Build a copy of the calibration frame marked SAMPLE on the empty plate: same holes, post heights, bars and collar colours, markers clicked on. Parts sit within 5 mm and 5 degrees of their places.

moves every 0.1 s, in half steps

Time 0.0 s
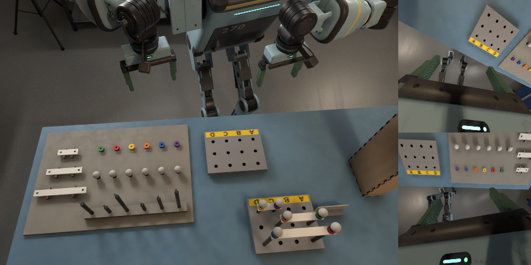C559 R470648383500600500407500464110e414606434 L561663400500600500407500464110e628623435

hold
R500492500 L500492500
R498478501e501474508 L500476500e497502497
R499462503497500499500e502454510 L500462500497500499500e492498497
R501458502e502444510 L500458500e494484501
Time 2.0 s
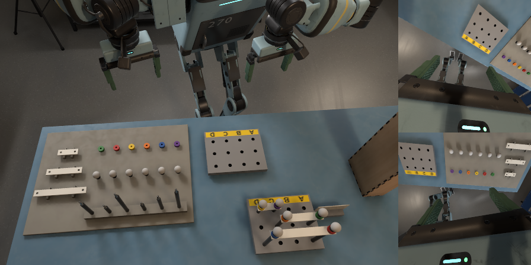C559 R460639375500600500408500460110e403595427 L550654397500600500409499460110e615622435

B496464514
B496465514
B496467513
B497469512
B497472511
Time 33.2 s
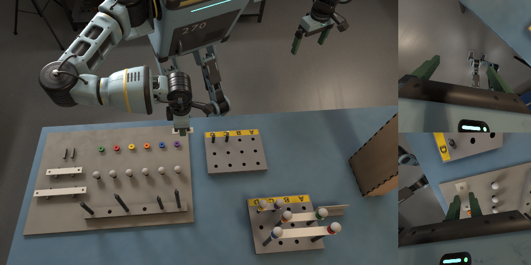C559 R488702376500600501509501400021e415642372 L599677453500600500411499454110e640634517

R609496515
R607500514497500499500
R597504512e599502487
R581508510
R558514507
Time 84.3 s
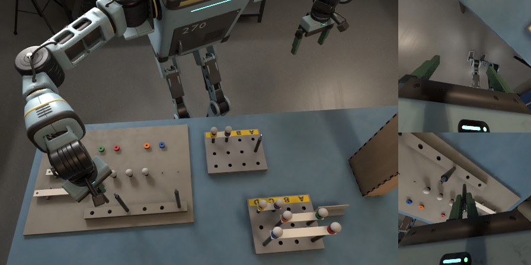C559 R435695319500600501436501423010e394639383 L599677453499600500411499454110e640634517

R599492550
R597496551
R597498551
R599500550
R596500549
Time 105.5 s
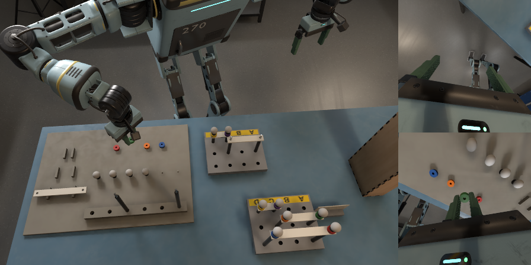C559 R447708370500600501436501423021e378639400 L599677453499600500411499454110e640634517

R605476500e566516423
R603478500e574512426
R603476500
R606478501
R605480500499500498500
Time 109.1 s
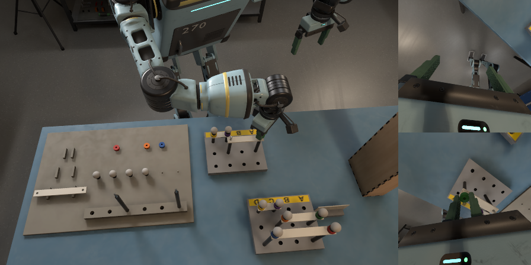C559 R554697371501600501436502423021e477645373 L599677453499600500411499454110e640634518

R500510500
R500510500
R500512500
R500512500
R500508500
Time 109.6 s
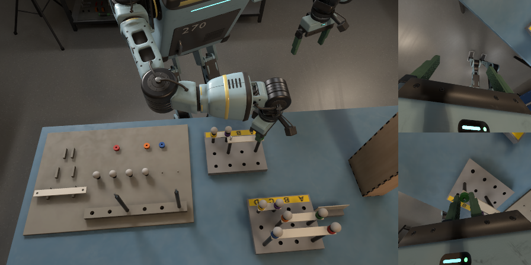C559 R554700371501600501436502423021e477646373 L599677453499600500411499454110e640634518

hold
hold
R500502500500500500512
hold
hold
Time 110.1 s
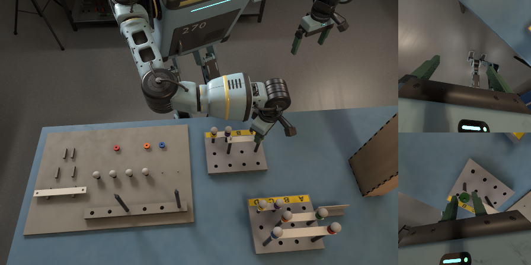C559 R554701371501600501436502423033e477646373 L599677453499600500411499454110e640634518

hold
R500494500
R500470500
R492448501500500500509e492468492
R459448501e461468482
R422464502
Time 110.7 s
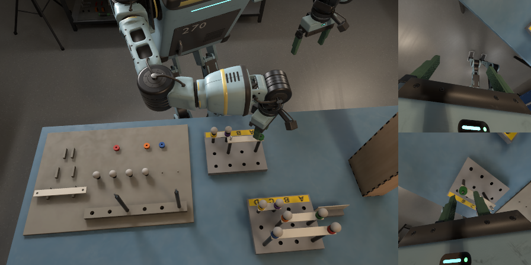C559 R551692372501600501437501423042e473642371 L599677453499600500411499454110e640634518

R398486501
R390506503
R388516504
R388522504e392508493
R388524504
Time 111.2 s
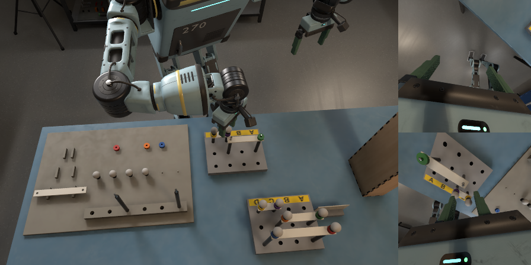C559 R522693373501600500437501423042e445643366 L599677453499600500411499454110e640634518

R388524504503500501500
R388524504
R390526503
R390528503
R391530505
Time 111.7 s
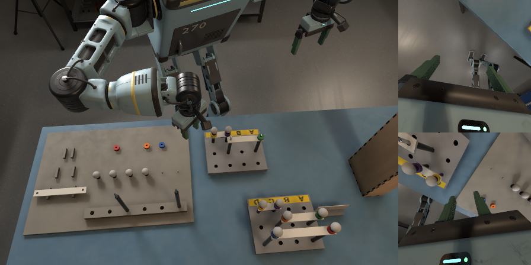C559 R492700374501600501437501423042e415645372 L599677453499600500411499454110e640634518

R392532504
R394536503e401488557
R396542502
R401548504
R417552504
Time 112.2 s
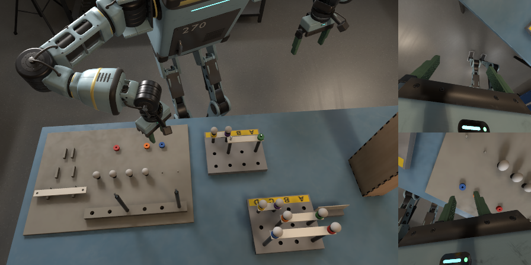C559 R464710375501600501436501423042e389643388 L599677453499600500411499454110e640634518

R439552501
R463548501
R483538501
R494520501
hold
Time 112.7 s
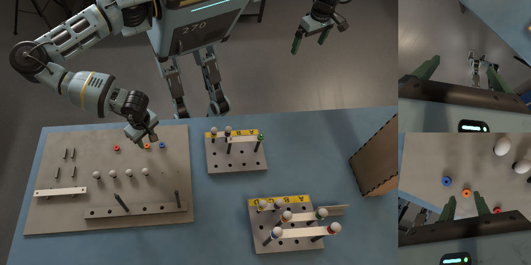C559 R455721375501600501436501423042e383644394 L599677453499600500411499454110e640634518

R500500500
hold
R499502498
R496512495
R493522494502498499500
R496526495
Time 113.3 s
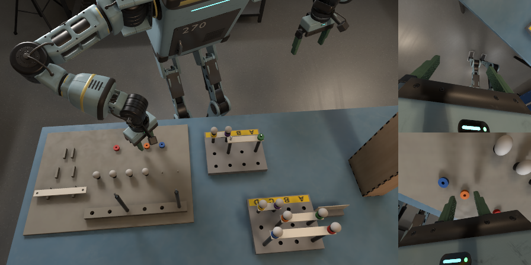C559 R454724374501600501437502422042e383644394 L599677453499600500411499454110e640634518

R499522498
R501516502
R500510500
hold
hold
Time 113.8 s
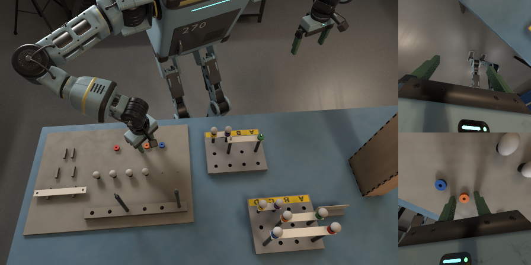C559 R454727374501600501437502422042e384646394 L599677453499600500411499454110e640634518

R500500500500500500460
R500500500500500500460
R500500500500500500465
hold
hold
hold
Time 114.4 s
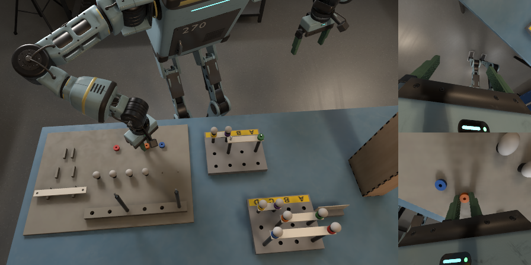C559 R454727374501600501437502422021e384646394 L599677453499600500411499454110e640634518

R500474500
R506450499
R538438496
R572442494501502502500
R593444492e570506436
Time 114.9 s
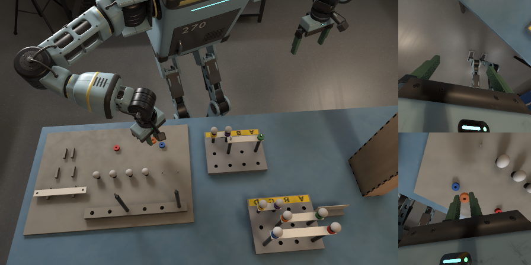C559 R461716374501600501437502423021e388645390 L598677453499600500411499454110e640634518

R598448489
R601450490
R604454493
R604458493
R603458492497500499500
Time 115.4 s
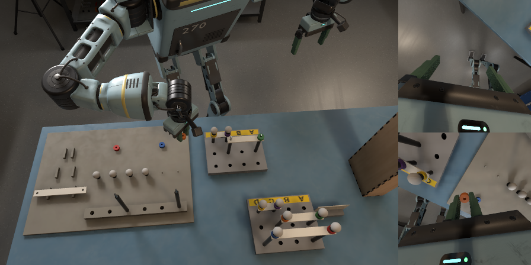C559 R491701371500600502437502423021e412646374 L599677453499600500411499454110e640634517

R605460491e604486463
R605460491
R606462493
R606466493
R595478493
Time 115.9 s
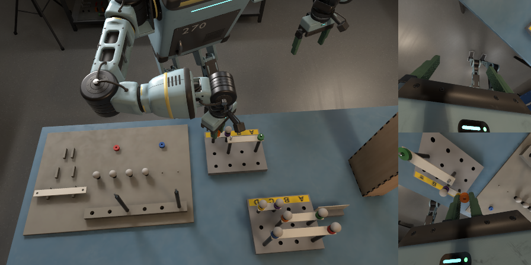C559 R520692368501600502437502423021e440643366 L599677453499600500411499454110e640634517

R582488492
R558504494
R536516497
R515516500
hold
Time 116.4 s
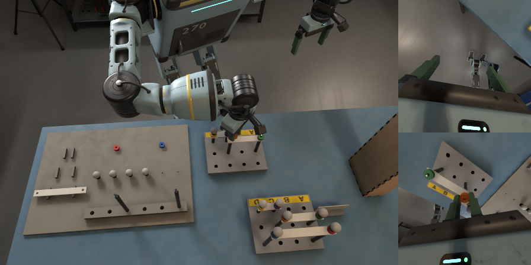C559 R531693367501600502437502423021e454644367 L599677453499600500411499454110e640634517

hold
hold
R498500501
R495502502
R492506506
R492506506
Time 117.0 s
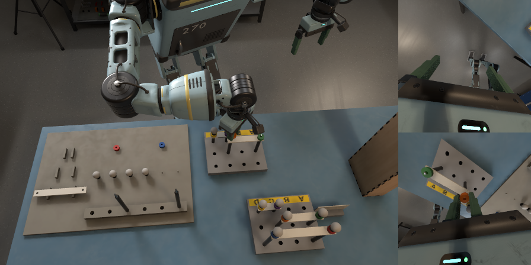C559 R530694368501600502437502423021e453644367 L599677453499600500411499454110e640634517

R493506503e496496500
R496508502
R498510501
R500514500
R500512500
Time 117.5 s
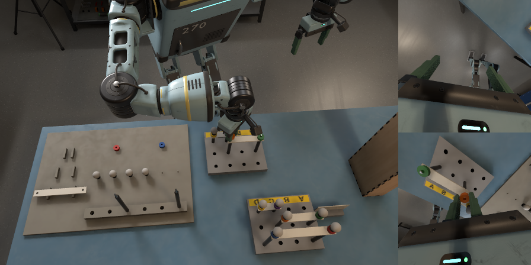C559 R529696369501600502436502423021e452644367 L599677453499600500411499454110e640634518

R500512500
R500512500
R500512500
R500512500
R500510500
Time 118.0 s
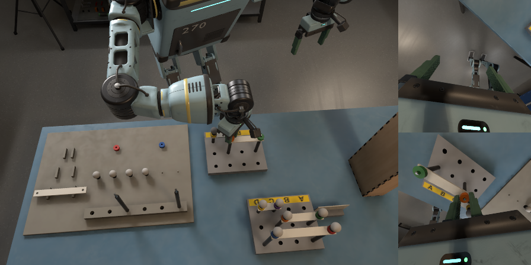C559 R529700369501600502436502423021e452646367 L599677453499600500411499454110e640634518

R500510500
R500508500
hold
hold
R500502500500500500512
hold
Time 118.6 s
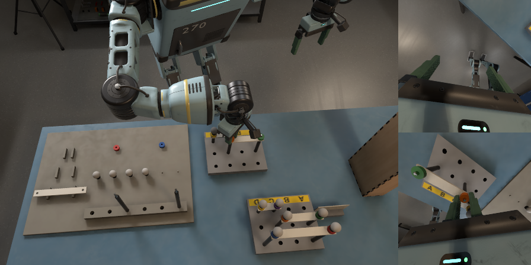C559 R529700369501600502437502423021e452647367 L599677453499600500411499454110e640634518

hold
hold
R500490500
R500468500
R487452495500500500512
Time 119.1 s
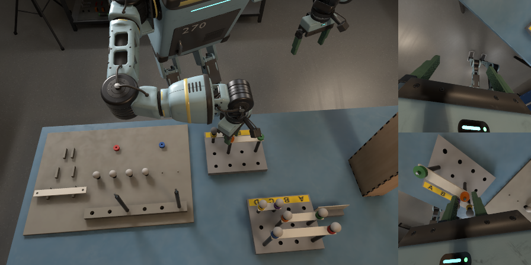C559 R529698369501600502437502423033e452646367 L599677453499600500411499454110e640634518

R458454488
R429472479
R412502473501500502500e415492500
R402524471
R402532471
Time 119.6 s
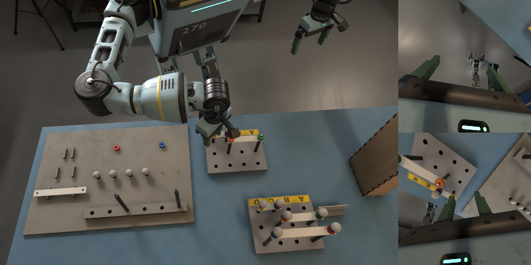C559 R510694363501600501437502423045e434643367 L599677453499600500411499454110e640634517

R404536470
R404540470
R404540470
R405540472
R405540472e424496536
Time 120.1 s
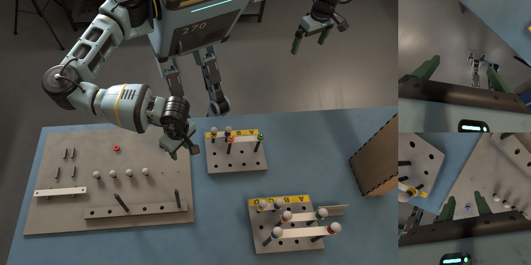C559 R484704356501600501437501423045e410646374 L599677453499600500411499454110e640634518

R405540472
R409538472
R418536477
R432528480
R450520485
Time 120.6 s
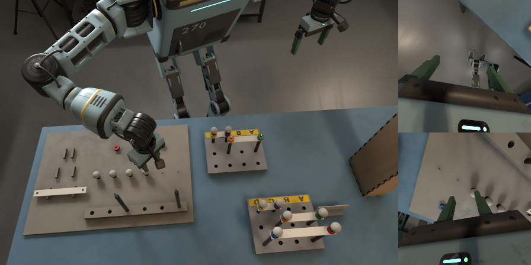C559 R462714349501600501436501423045e395645384 L599677453499600500411499454110e640634518

R469512490
R487506495
hold
hold
R497516497
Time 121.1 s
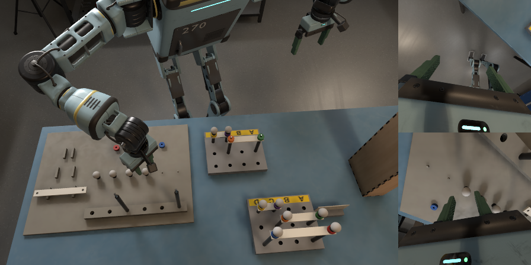C559 R457716348501600501436501423045e392645386 L599677453499600500411499454110e640634518

R495532493
R496538495502498499500
R499534498
R498526501500500500500
R500516500
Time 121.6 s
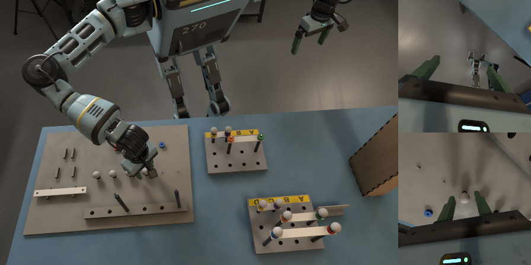C559 R457724347501600502437502422045e394648385 L599677453499600500411499454110e640634518

hold
hold
R500500500500500500460
R500500500500500500460
R500500500500500500460
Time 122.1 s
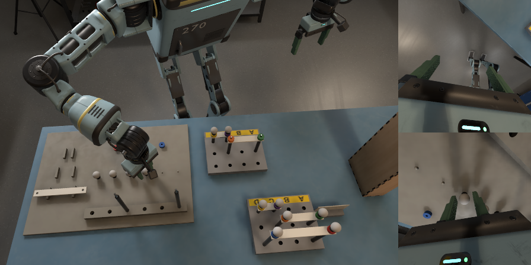C559 R457725347501600501437502423037e394648385 L599677453499600500411499454110e640634518

R500500500500500500470
hold
hold
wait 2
R500474500
R505446502
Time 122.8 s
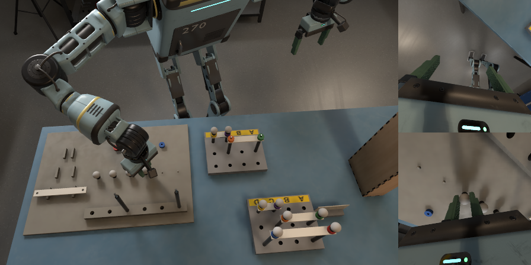C559 R457723347501600501437502423023e393648385 L599677453499600500411499454110e640634518

R536434508e515478485
R568438516e537486470
R590446520
R597452523
R603458525
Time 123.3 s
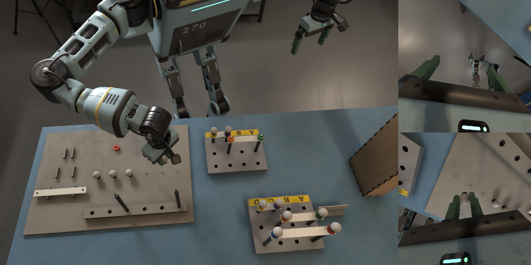C559 R477706352501600502437502423023e403645378 L599677453499600500411499454110e640634518

R603462525
R603464525e586494462
R605464524e590490467
R605464524e594490471
R605466524e598490479
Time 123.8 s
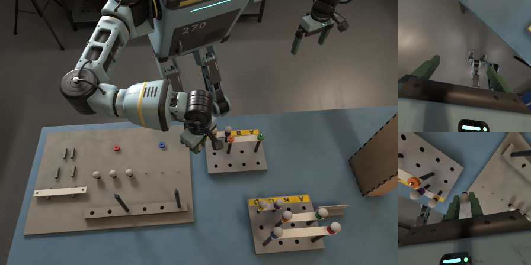C559 R505696358500600502437502422023e427644368 L599677453499600500411499454110e640634517

R604470526e600490484
R605468526497500499500
R604472526
R605470526
R607476525
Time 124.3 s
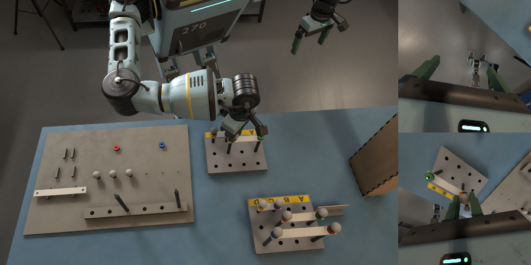C559 R534688365500600502437501422023e454641366 L599677453500600500411499454110e640634517

R605482524e605482519
R596492523
R581504519
R554518513
R529524507
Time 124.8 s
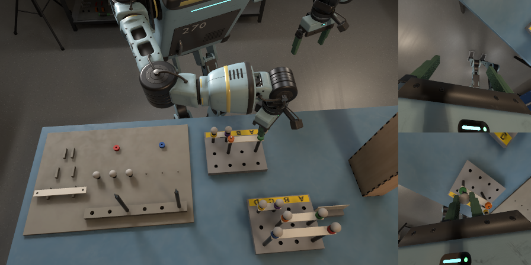C559 R555689370500600502437502422023e477639372 L599677453499600500411499454110e640634517

R512516501
hold
hold
R498502501
R497504503
R496506506
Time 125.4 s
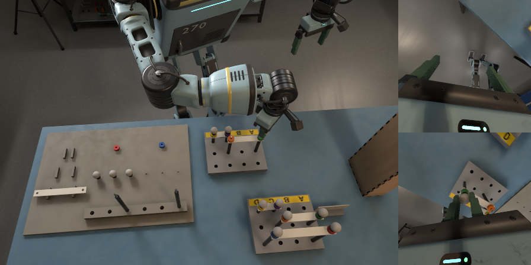C559 R555691370501600502437502422023e478641373 L599677453499600500411499454110e640634517

R494506507
R494506507
R495508504
R498510501
R500512500
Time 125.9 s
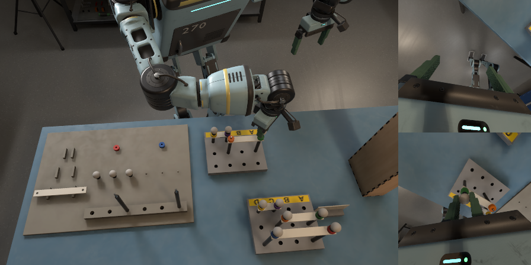C559 R554693371501600502437502422023e477642372 L599677453499600500411499454110e640634518

R500512500
R500512500
R500510500
R500506500
hold
R500504500
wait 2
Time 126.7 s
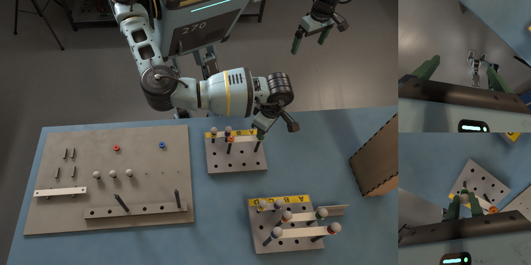C559 R554695371501600502437502422023e477643373 L599677453499600500411499454110e640634518

R500510500
R500516500
R498520501
R498522501
hold
R497518499
R497506499
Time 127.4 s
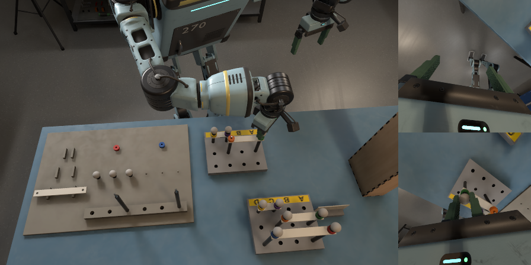C559 R554695372501600501437502422023e477644373 L598677453499600500411499454110e640634518

R499496498
R499494498
hold
hold
hold
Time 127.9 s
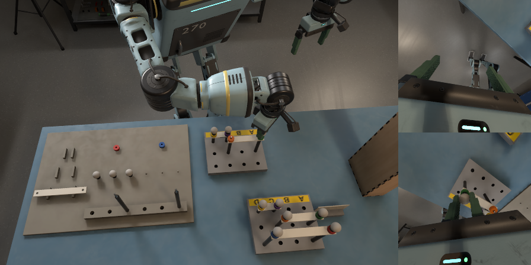C559 R554695371501600502437502422023e477644373 L599677453499600500411499454110e640634517

hold
R500504500
R500506500500500500513
R500506500
hold
hold
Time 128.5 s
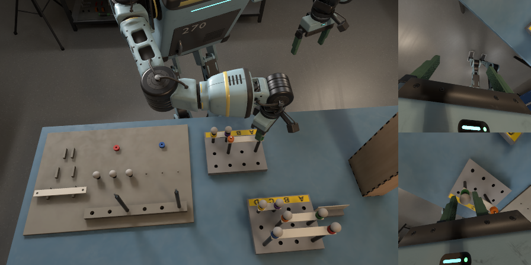C559 R554696371501600502437502422036e477644373 L599677453499600500411499454110e640634517

R500496500e502490499
R500474500
R495450498500500500509
R466448493
R434462485
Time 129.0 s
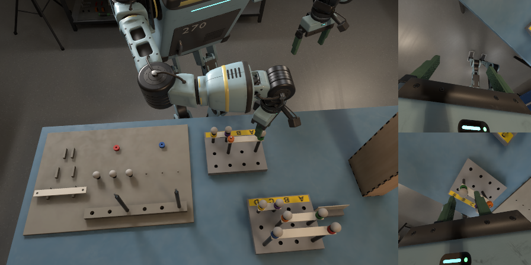C559 R551687371501600502437502422045e475639371 L599677453499600500411499454110e640634518

R410488479
R399510475e400504476
R395524474
R395526476
R394530477
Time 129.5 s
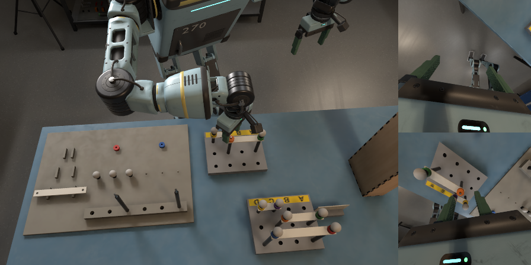C559 R525689365501600501437502422045e448641366 L599677453499600500411499454110e640634518

R395530476
R395534476
R397534475e402504517
R397534475
R397532475
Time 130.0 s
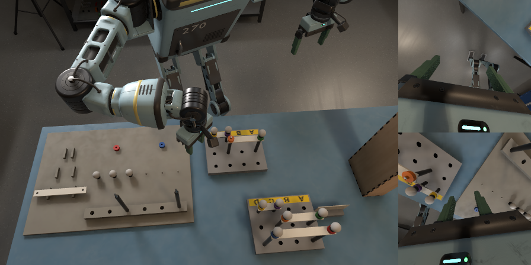C559 R497698359501600501437501422045e421644370 L599677453499600500411499454110e640634518

R395532476
R395534476503500501500
R398534477
R398534477
R398534477
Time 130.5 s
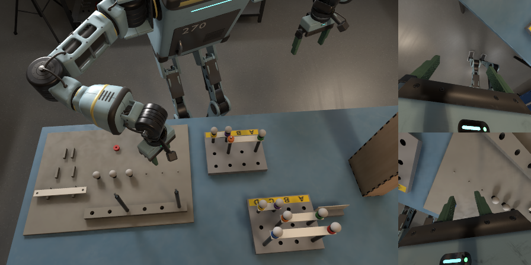C559 R469707352501600502437502422045e398645381 L599677453499600500411499454110e640634518

R397534475e441484544
R408530479e453486538
R422524482
R442520486
R458514490
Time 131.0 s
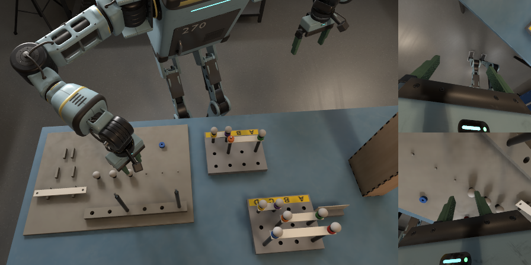C559 R446715347501600502437502423045e386642391 L599677453499600500411499454110e640634518

R478508494
hold
hold
hold
R498514496
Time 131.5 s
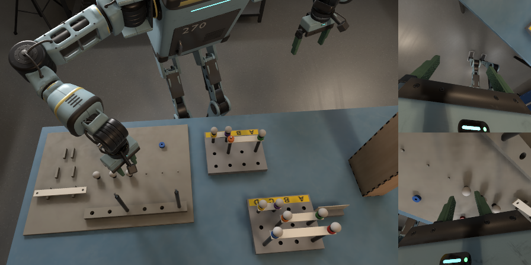C559 R443716347501600501437502423045e385642392 L599677453499600500411499454110e640634518

R495530493
R495538493
R497536499
R500526500
R500516500
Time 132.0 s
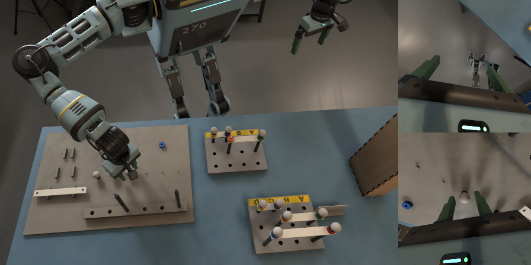C559 R443724346501600502437502423045e386645391 L599677453499600500411499454110e640634517

hold
hold
R500500500500500500460
R500500500500500500460
R500500500500500500465
